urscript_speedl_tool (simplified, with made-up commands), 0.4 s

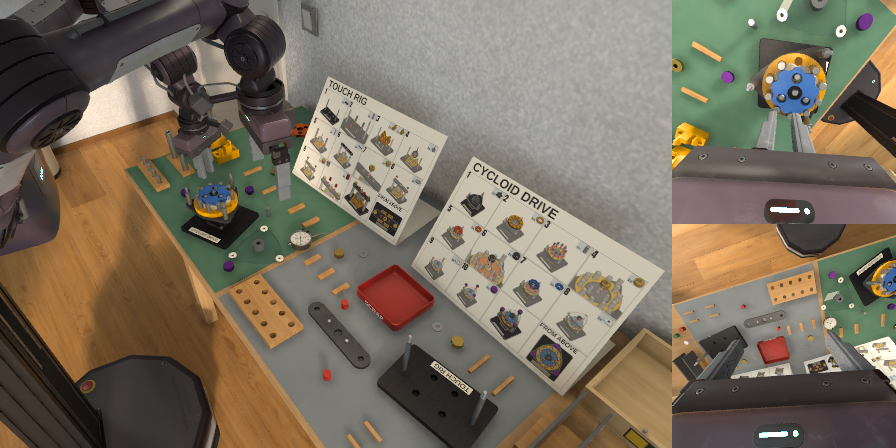R -109 469 629, 0 100 0, -45 0 89, 110. L -326 708 956, 1 100 0, -46 1 -89, 18. Base. Camera 869, 0 68 73, 100 0 0

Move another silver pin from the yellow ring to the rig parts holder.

right: speedl(in_tool([-0.001, 0.001, 0.000, 0.00, 0.00, 0.00]), a=5)
right: rq_move(0)
left: speedl(in_tool([-0.054, 0.027, 0.056, -0.02, 0.00, 0.06]), a=5)
left: rq_move(212)
set_base([0.000, 0.000, 0.000])
